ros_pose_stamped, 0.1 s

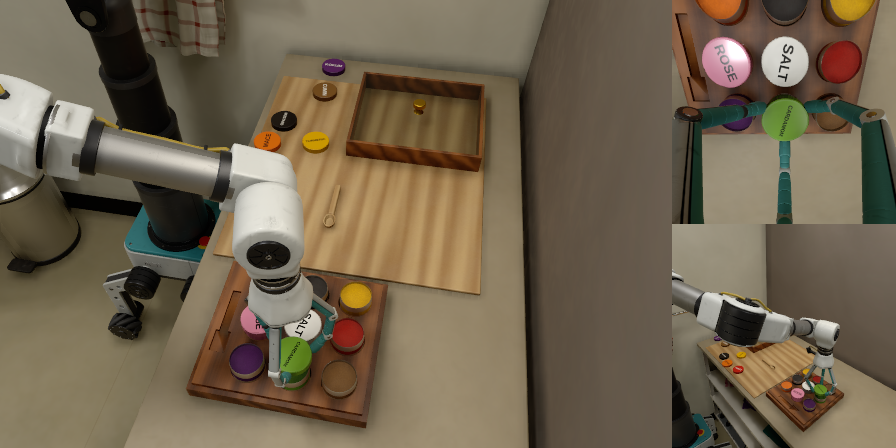R 507 -584 90, 2 -1 -100, 87 -50 2, 52, tips 0 -30 197, 28 18 198, -29 18 198. Base. Camera 650 -950 870, -12 62 -78, 98 19 -1
pose: {position: {x: 0.5072, y: -0.5839, z: 0.0901}, orientation: {x: 0.865, y: 0.502, z: 0.006, w: 0.011}}
gripper: {position: 0.0524}
thumb: {thumb_x: 0.0000, thumb_y: -0.0304, thumb_z: 0.1970}
index: {index_x: 0.0284, index_y: 0.0180, index_z: 0.1984}
middle: {middle_x: -0.0286, middle_y: 0.0178, middle_z: 0.1984}
base: {forward: 0.0000, left: 0.0000, turn_left: 0.000}

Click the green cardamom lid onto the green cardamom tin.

pose: {position: {x: 0.5092, y: -0.5917, z: 0.0854}, orientation: {x: 0.866, y: 0.500, z: 0.008, w: 0.016}}
gripper: {position: 0.0377}
thumb: {thumb_x: 0.0000, thumb_y: 0.0132, thumb_z: 0.1801}
index: {index_x: -0.0331, index_y: -0.0156, index_z: 0.1644}
middle: {middle_x: 0.0322, middle_y: -0.0158, middle_z: 0.1654}
base: {forward: 0.0001, left: 0.0001, turn_left: 0.000}
